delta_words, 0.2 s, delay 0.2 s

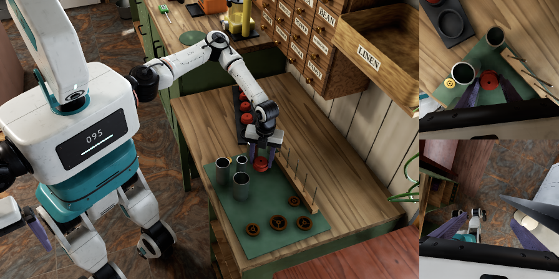R -426 732 354, 0 100 1, -84 0 -54, 128. L 172 1077 908, 0 100 0, 96 0 -28, 57. Base. Camera 1128, -1 72 69, 100 2 0

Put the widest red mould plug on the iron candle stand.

R right 0 L up 44 near 1 tipaway 0 close 8 B500500500
